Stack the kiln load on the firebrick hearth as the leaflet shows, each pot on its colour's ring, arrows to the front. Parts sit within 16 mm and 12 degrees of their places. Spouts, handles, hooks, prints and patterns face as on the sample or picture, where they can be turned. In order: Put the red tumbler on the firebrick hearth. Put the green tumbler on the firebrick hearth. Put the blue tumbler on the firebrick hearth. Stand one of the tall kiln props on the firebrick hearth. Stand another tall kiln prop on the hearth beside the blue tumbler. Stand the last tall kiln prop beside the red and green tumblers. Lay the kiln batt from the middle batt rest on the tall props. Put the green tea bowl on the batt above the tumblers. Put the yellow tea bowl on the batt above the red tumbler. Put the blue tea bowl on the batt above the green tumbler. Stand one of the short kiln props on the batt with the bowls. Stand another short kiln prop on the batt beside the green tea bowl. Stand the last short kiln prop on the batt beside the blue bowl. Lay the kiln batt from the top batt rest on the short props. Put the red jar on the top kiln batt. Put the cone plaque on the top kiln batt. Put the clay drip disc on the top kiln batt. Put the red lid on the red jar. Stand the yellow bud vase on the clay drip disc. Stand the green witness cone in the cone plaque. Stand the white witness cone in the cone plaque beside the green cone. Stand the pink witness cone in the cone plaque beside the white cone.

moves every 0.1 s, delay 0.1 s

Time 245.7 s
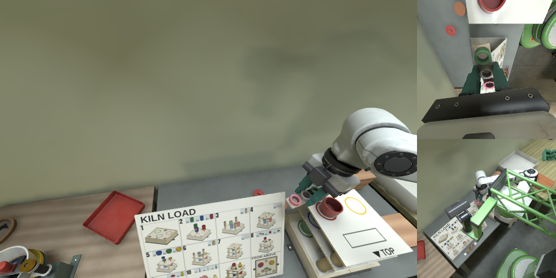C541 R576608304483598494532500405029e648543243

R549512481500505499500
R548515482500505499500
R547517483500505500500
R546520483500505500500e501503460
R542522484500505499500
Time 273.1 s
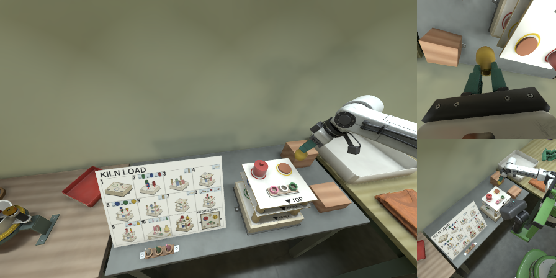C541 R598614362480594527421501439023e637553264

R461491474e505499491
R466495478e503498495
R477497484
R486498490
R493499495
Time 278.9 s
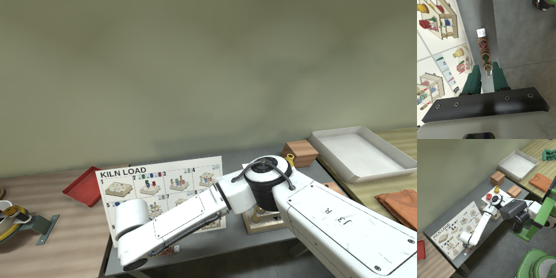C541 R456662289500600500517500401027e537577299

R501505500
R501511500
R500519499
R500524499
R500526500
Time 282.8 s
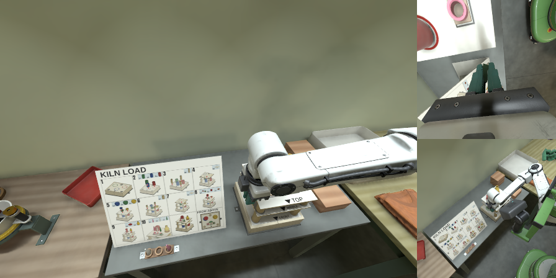C541 R542624315500600500517500401012e621539287

R551487516e528480473
R552492516
R552496515
R546498514
R539498512e513492482
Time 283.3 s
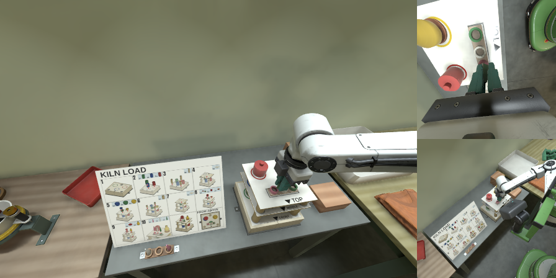C541 R569619323500600500517500401012e634533272

R528499508e507494489
R517500505e504495494
R507500502e502498497
hold
hold
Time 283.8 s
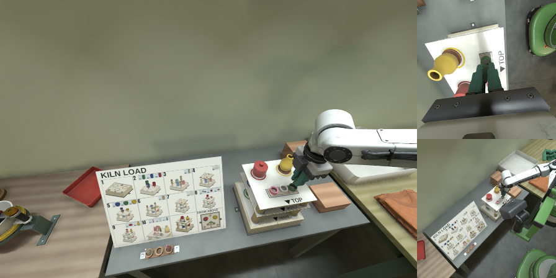C541 R580619327500600500517500401012e637531269

R500499500
R500501500
R500504500
R499507500
R499508500
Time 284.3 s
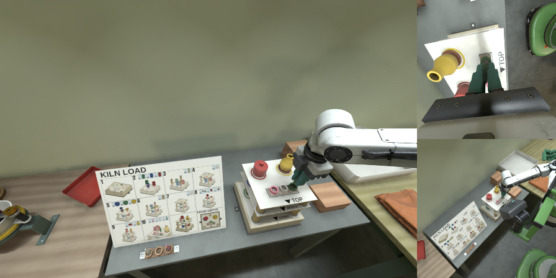C541 R580620327500600500517500401012e636532269

R500509500
R500509500
R500509500
R500507500
R500505500500499500513
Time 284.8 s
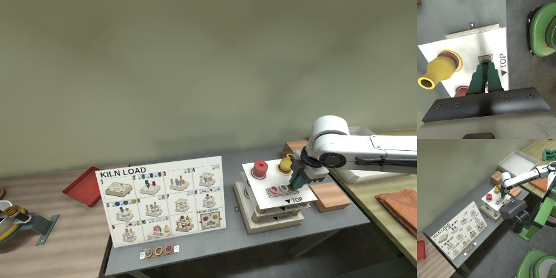C541 R580625327500600500517500401012e636535270

hold
hold
R500500500
hold
hold
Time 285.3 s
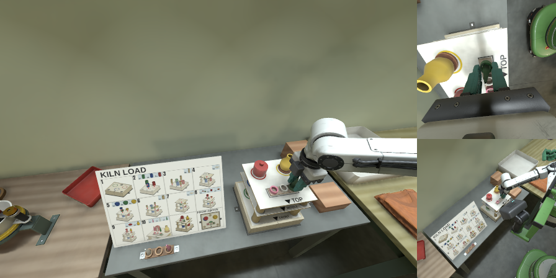C541 R580626327500600500518500402025e636536270

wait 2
R500491500
R500482500
R500470499
R497463499500500500503e501473496
R487469496
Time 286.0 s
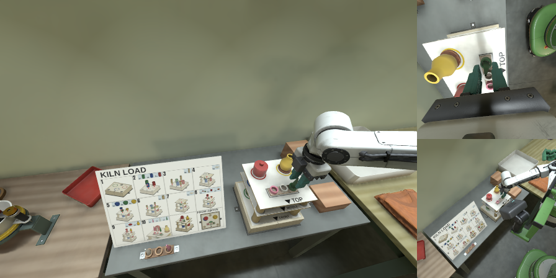C541 R579617327500600500518500402025e637528269

R476484493
R463500489
R454511487
R450517486e479517529
R451520486e476517530
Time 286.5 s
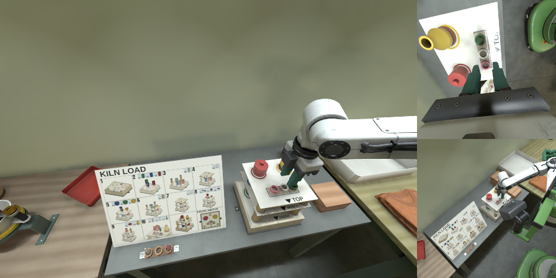C541 R562613322500600500518500402028e629529279

R451521485
R451520485
R451519485
R451520485
R451520486e462523525
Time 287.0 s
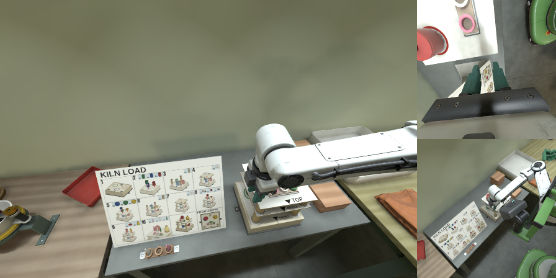C541 R535625314501600500518500402028e613543294

R452520486e459522523
R452519486e458523520
R451519486e456524517
R451520485e454524514
R451520485e453522511
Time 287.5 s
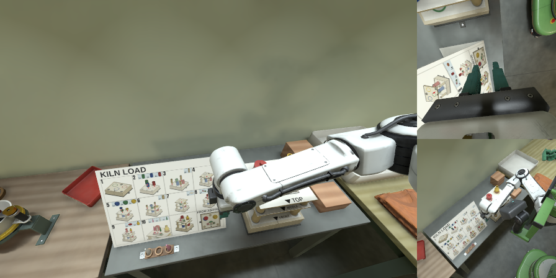C541 R509635306501600500518500402028e589555304

R452520486e452521508
R452519486e452521505
R451519485e451520502
R451519486500501501500e451518499
R451520486e451518495
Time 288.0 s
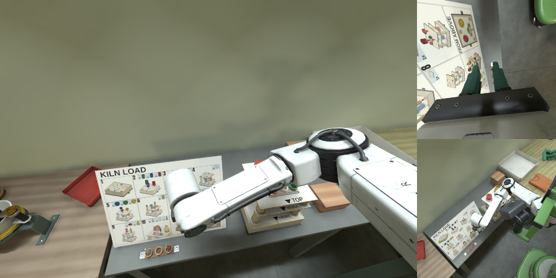C541 R482646298501600500517500402028e562566306

R451520486e450516492
R451520485e450516489
R453519486e451513487
R458517488
R464513490
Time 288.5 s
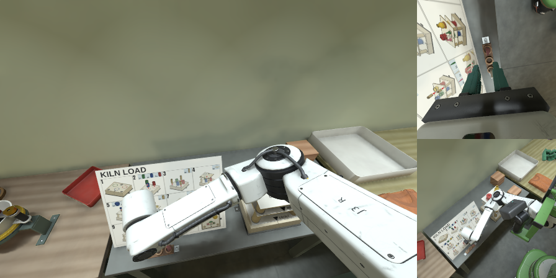C541 R456657290500600500517500401028e536573300

R475509493
R485506495
R493502498
hold
hold
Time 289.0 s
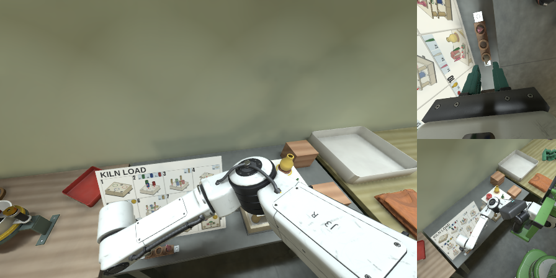C541 R447661287500600500517500401028e528576297

hold
hold
R500506500
R500512500
R501520500
R501525500e495510493
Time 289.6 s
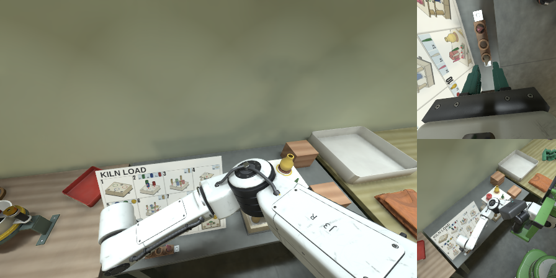C541 R447665288500600500517500401028e527578295

R500526499
R500524499500499500481
R501518499
R500511500
hold
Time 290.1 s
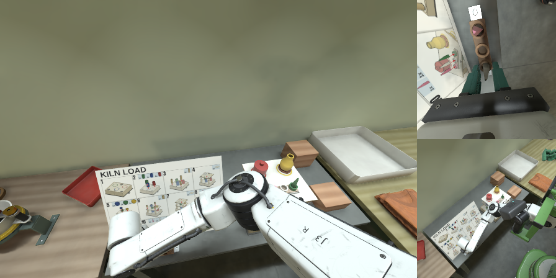C541 R447677287500600500517500402028e525583291

hold
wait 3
R500500500500500500496
hold
hold
hold
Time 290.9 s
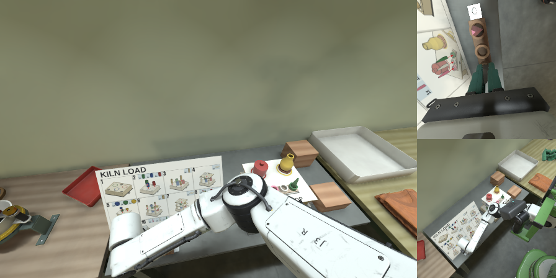C541 R447678287500600500517500402012e525583291

R501491500
R503481501
R513470505e518484517
R525463507e530480522
R536463511e540482522
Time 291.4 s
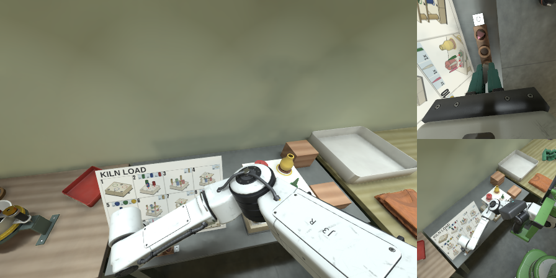C541 R452666289500600500517500402012e533577297

R542468512e545482520
R547473514e548483517
R549476514e550484512
R550478515e551483509
R550479515e550482506
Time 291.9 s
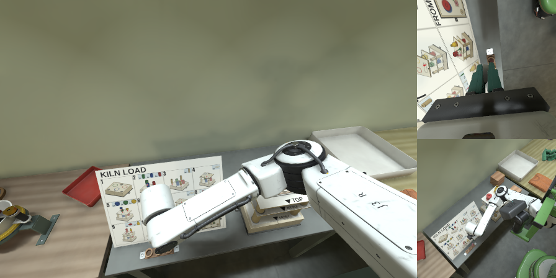C541 R477651297500600500518500402012e559568306

R550479515e550483502
R549479514e550480499
R549479514e549477497
R549479515e548476494
R549479515
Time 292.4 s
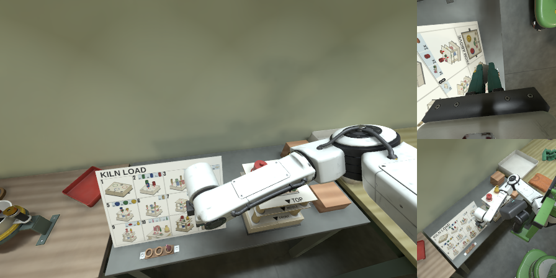C541 R503640305500600500517500402012e586557305

R549479514
R549479514
R549479515
R550479515e541472479
R550479515e538472477
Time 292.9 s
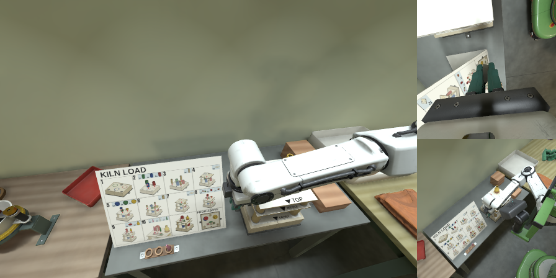C541 R530629313500600500518500402012e610544295

R549480515e535475475
R549481515e533476473
R551485515e530478472
R551489515e527483472
R546494514e521489476
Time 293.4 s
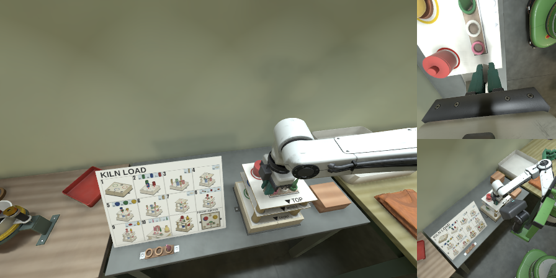C541 R557620321500600500518500402012e628532281

R539497512e517491480
R528499508
R517500505
R507500502
hold
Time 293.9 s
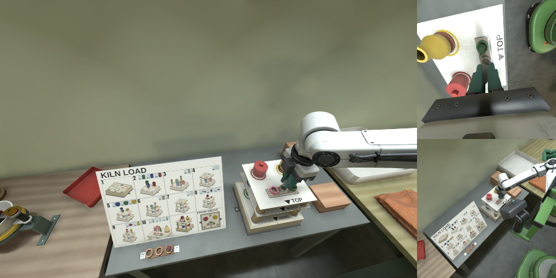C541 R570620325500600500518500402012e633531274

hold
hold
R500503500
R500507500
R500509500
R500509500
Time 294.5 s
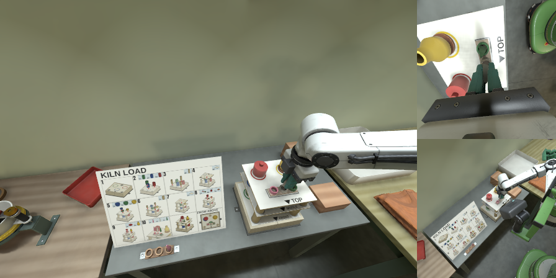C541 R571622325500600500517500402012e633532274

R500509500
R500509500
R500507500
R500505500500500500513
hold
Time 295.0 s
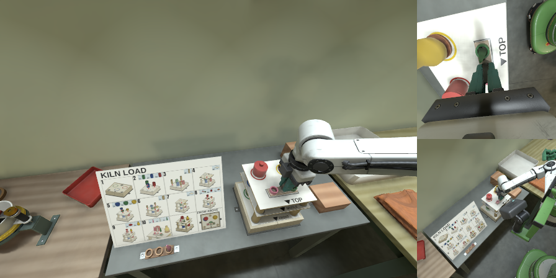C541 R571627325500600500517500402012e632536275

hold
hold
hold
hold
hold
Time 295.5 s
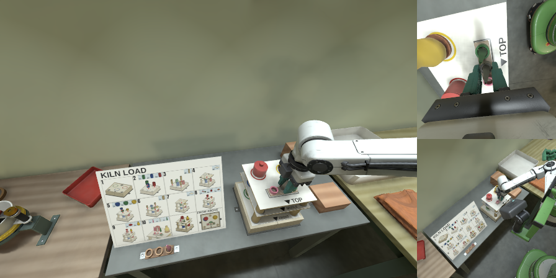C541 R571627325500600500518500402025e632536275

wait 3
R500500499
hold
hold
R500500500
hold
R500499500
R500492500
R500482500
R500469500
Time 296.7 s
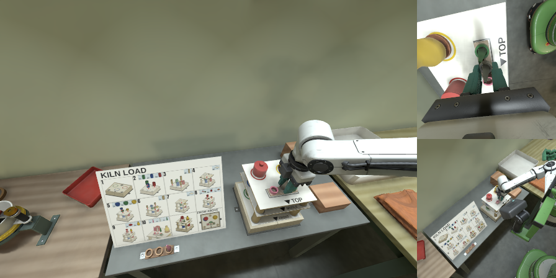C541 R571625325500600500518500402025e633534275

R498462499500500500503e500472497
R489469496e496477502
R477483492e493490508
R465500489e486503518
R456514486e481514525
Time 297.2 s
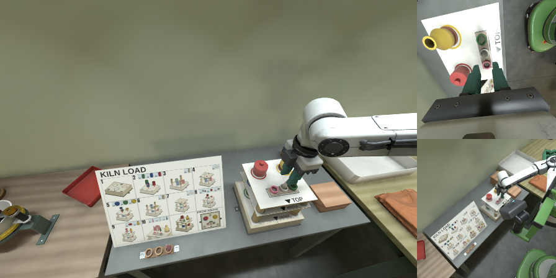C541 R564610323500600500517500402028e630525277

R453521485e477521528
R453523485e473523529
R454524485e471525528
R453524485e469526526
R454524484e467528524
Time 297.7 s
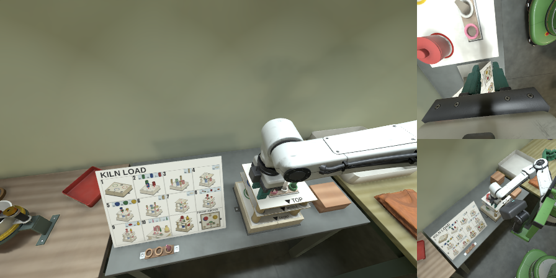C541 R539622315500600500517500402028e615537293

R454524485e463526523
R454525485
R454524485
R454523485
R454523485
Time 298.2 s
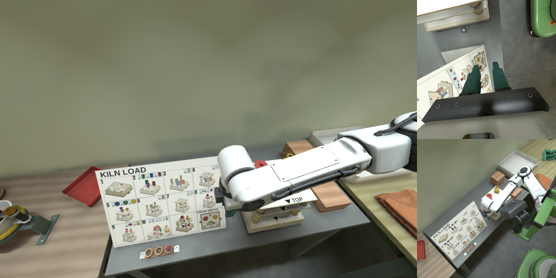C541 R514636307500600500517500402028e593553303

R454524485
R454524485e453523507
R454524485e453521504
R454524485e453522500
R454524485e453522497
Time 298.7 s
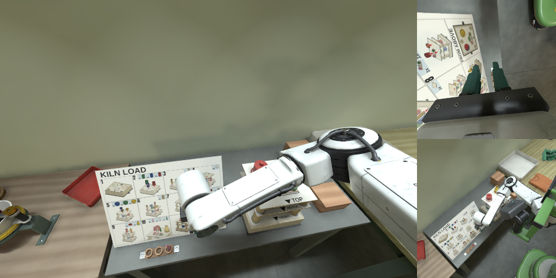C541 R489649298501600500518500402028e568566306

R455523486e453520495
R460520487e459517493
R466517489e466513492
R476512492
R486507495
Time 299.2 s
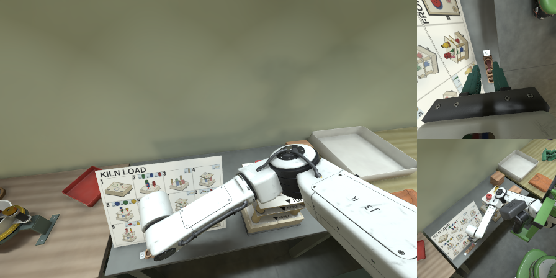C541 R468660291500600500518500402028e547574302

R494502498
hold
R500500500
R500500500500501500500
hold
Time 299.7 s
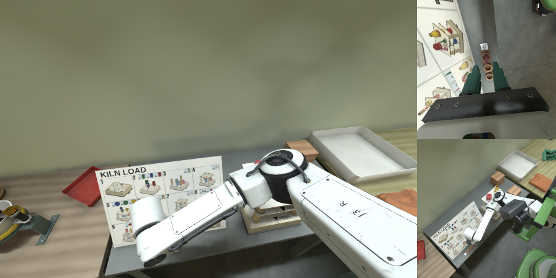C541 R465661291500600500518500402028e545575302

hold
R501505500
R501511500
R500519500
R500525500
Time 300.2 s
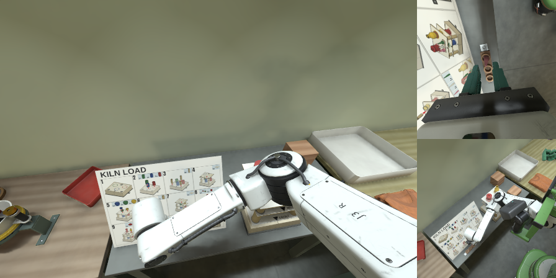C541 R465665291500600500517500401028e545577300

R500526499
R500523500500500500481e495509494
R500517500
R501511500
R501505500
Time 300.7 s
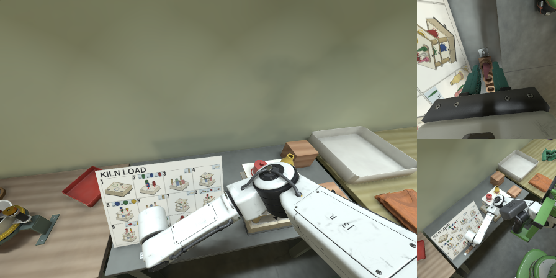C541 R465676291500600500517500401028e543582297

hold
hold
hold
hold
hold
R500491500500500500496
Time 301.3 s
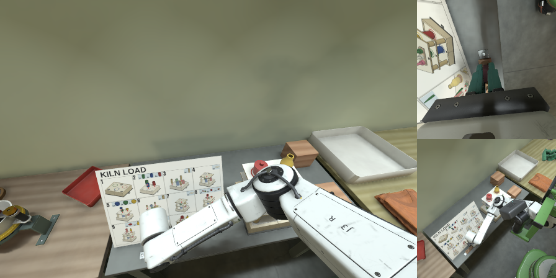C541 R465677291500600500517500401012e543583297

R502482501
R512470504
R523462507e529479515
R533462511500500500500e537474516
R540466513e542475513
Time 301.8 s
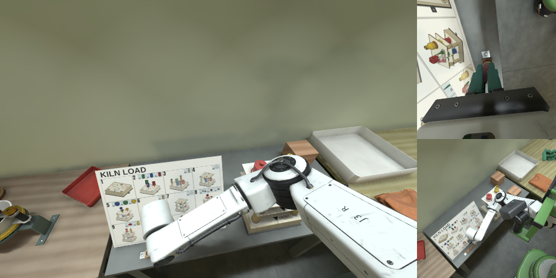C541 R472663293500600500517500401012e554574303

R544470515e546476509
R545473515
R546474515
R546474515
R546474516e546473496
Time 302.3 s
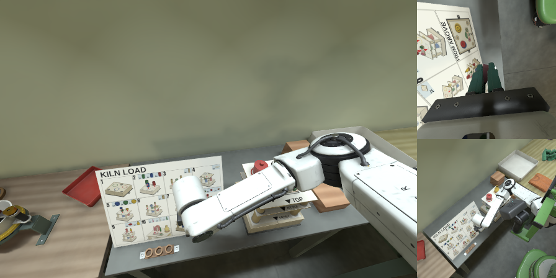C541 R496648301500600500517500401012e580562305

R546475516e545472493
R546475515e544471490
R546474515e543471487
R546474515e541472484
R546474516e540471481
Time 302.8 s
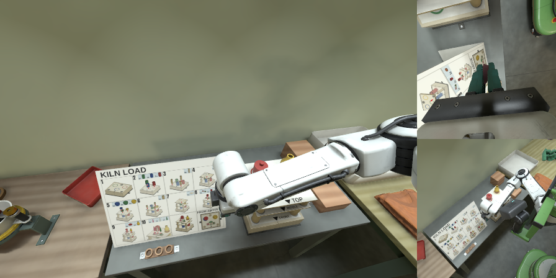C541 R521634310500600500517500401012e604546299

R546475516e537471479
R547477516e534473477
R548480516500499500500e533474475
R548483516
R544488515
